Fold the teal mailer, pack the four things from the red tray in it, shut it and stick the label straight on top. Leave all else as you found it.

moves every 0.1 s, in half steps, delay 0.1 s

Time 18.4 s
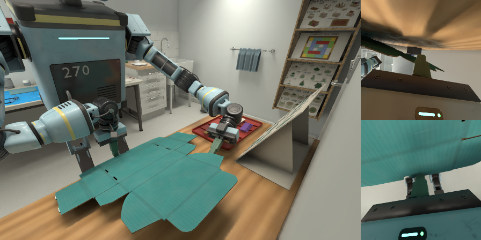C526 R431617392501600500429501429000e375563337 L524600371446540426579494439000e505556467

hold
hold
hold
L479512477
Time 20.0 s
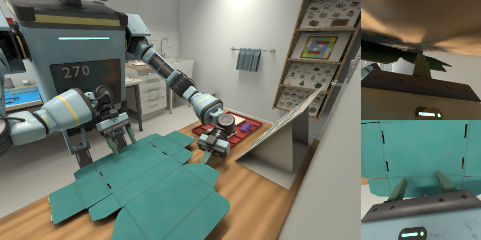C526 R449602384546584469440503420082e384555335 L513606359446540426579494439000e499559458

R553496477469488462515e508498503
R540528482476490472500e500510509
R524562490485494481500e495524516
R510562497
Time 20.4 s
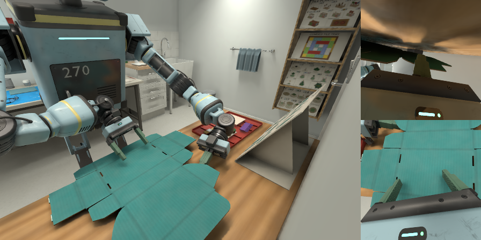C526 R459605380566563459447500415105e385557337 L513606359446540426579494439000e499559458

R503540501
R498524501
hold
hold
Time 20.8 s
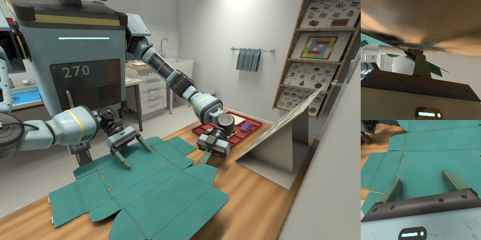C526 R460611380569559458448500415105e384559339 L513606359446540426579494439000e499559458

L476484481500512500500
L453468470499526498500
L446444487494540492500e509470470
L456426520484546486500e525472505
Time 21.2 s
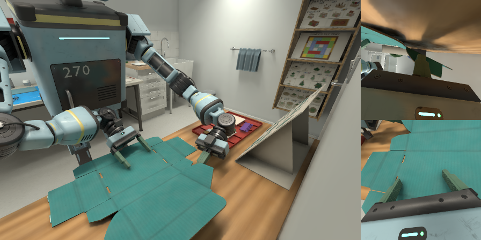C526 R460611380569558457448499415105e384559339 L507602356438541433571492430000e500556453

L466426542469544475500
L467438549458540467500
L464458552455540465500
L463466551455540465500
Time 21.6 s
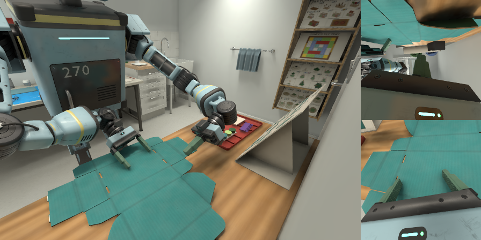C526 R460611380569558458448500415105e384559339 L499587365427541445541462417000e505555464

L460476550459540460500
L456486550465538455500
L449496553467536449500
L443510556467532449500
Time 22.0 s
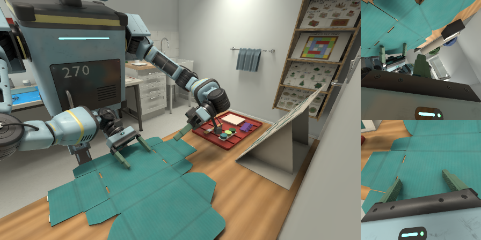C526 R460611380569558458448500415105e384559339 L490583376427550453500432426000e507556476

L444520553468530451500
L451528548473528456500e503498557
L459532539477524460500
L466532531482520469500
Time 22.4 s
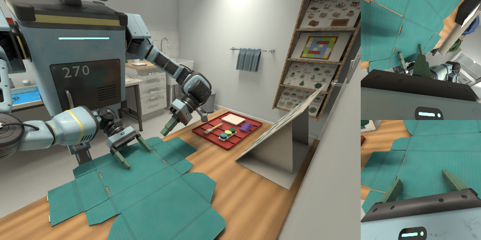C526 R460611380569558458448500415105e384559339 L478587387438565455460425447000e507556489

L480520517489512483500
hold
hold
hold
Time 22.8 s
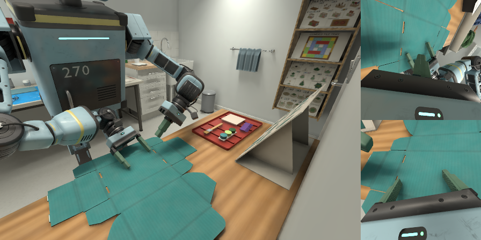C526 R460611380569558458448500415105e384559339 L474591390443568455448427455000e506557492

hold
L547508473490492498510
L596514446479482495515
L615518436475480495500
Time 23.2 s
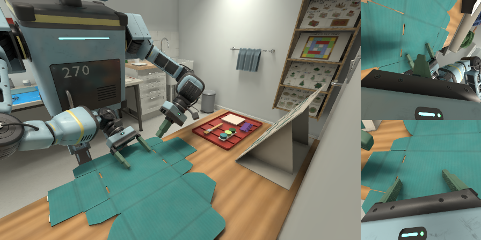C526 R460611380569558457448500415105e384559339 L481592386445566449449425457011e506557490

L615516434475480495506
L614518432475478495500
L609518432477478494503
L589522432482484496500
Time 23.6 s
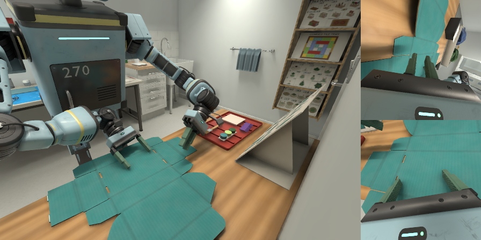C526 R460611380569558457448499415105e384559339 L505596373457557430453420464024e503561482

L565524430488490495500
L544526432494494497500
L529526438
L514518461
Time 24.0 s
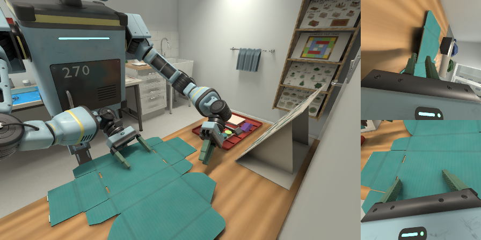C526 R460611380569558457448499415105e384559339 L518601359462552424453418467024e501561464

hold
L502502499
hold
L500502496
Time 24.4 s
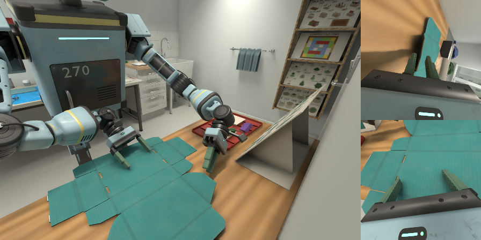C526 R460611380569558458448499415105e384559339 L519602356463553423453418467024e500560462

L494510485
L488518472
L483522468
L484520465500500500497
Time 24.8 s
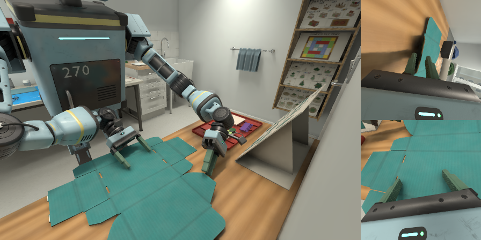C526 R460611380569558457448499415105e384559339 L517605352463553424453418467024e498561457

L484520465503498496500
L486518469503498494497
L491510482502500495500
L496500493500500496497
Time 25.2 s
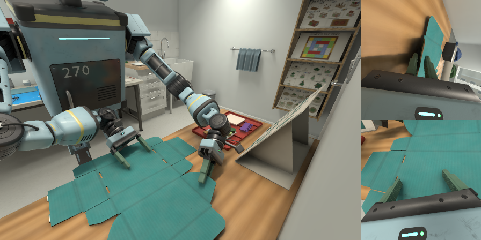C526 R460611380569558457448500415105e384559339 L514609345465555424451420465018e495560451

L502498499e507496505
L503500501500500500497
L502500499
L499500498500500500497
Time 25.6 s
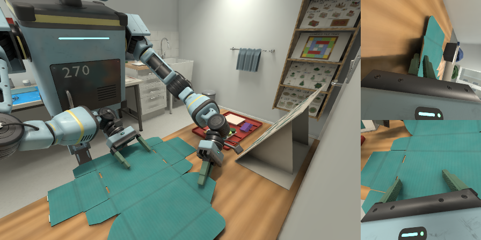C526 R460611380569558458448500415105e384559339 L514608345465555424450421465012e496559451

hold
L502502499500500500497
hold
L500500500500500500497
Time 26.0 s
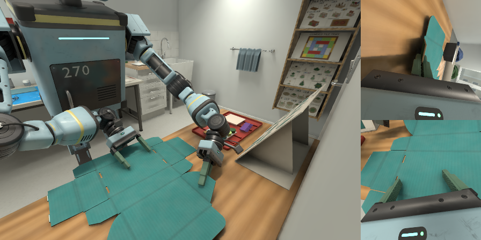C526 R460611380569558458448500415105e384559339 L514608345465555424450421465003e496559451

hold
hold
R496518500 L499484503484502495507
R496520500 L495462507468504490500
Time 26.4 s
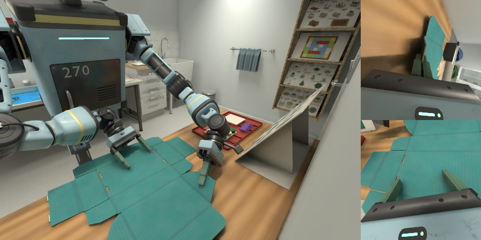C526 R460611380569558458448500415105e384559339 L514608345466554423449420467002e496561453

L489444517457514486500
L482436525452524486500
L476436532453534484500
L472442537455542483500
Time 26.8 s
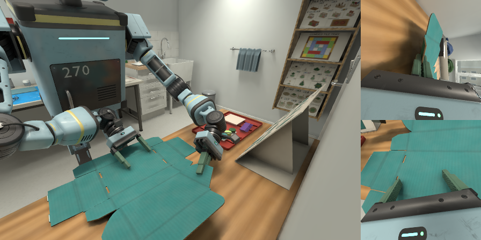C526 R460611380569558457448500415105e384559339 L511596349461531413439421499003e494567462

L467448540458544479500
L466454542463544476500
L465460545463542472500
L463468546462540470500
